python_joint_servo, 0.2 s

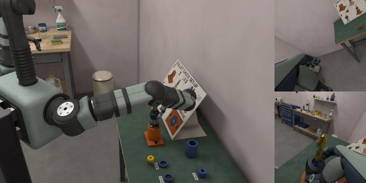R joints 112 38 15 62 -42 -68 -33, 514 -263 162, -48 32 -82, 55 83 0, 43, tips 12 11 104, 20 67 105, 5 66 105, -9 34 51. L joints 167 -8 -85 125 -66 -32 -32, 304 419 372, 0 0 -100, -100 0 0, 81, tips 13 10 103, 18 -89 104, 3 -89 105, -11 -90 102. Torso joints 816. Base. Camera -332 -832 895, 67 54 -51, 63 -77 1
right.servo_j([1.950, 0.671, 0.254, 1.088, -0.730, -1.189, -0.578])
right.gripper.move(0.043)
right.move_thumb(0.012, 0.011, 0.104)
right.move_index(0.020, 0.067, 0.105)
right.move_middle(0.005, 0.066, 0.105)
right.move_ring(-0.009, 0.034, 0.051)
left.servo_j([2.909, -0.132, -1.482, 2.175, -1.152, -0.558, -0.562])
left.gripper.move(0.081)
left.move_thumb(0.013, 0.010, 0.103)
left.move_index(0.018, -0.089, 0.104)
left.move_middle(0.003, -0.089, 0.105)
left.move_ring(-0.011, -0.090, 0.102)
torso.move(0.816)
base.move(0.000, 0.000, 0.000)

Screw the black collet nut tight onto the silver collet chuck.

right.servo_j([2.155, 0.685, 0.030, 1.374, -0.669, -0.839, -0.528])
right.gripper.move(0.029)
right.move_thumb(0.014, 0.032, 0.101)
right.move_index(0.019, 0.056, 0.104)
right.move_middle(0.005, 0.057, 0.102)
right.move_ring(-0.009, 0.035, 0.049)
left.servo_j([2.908, -0.130, -1.482, 2.175, -1.152, -0.558, -0.562])
base.move(0.000, 0.000, 0.001)
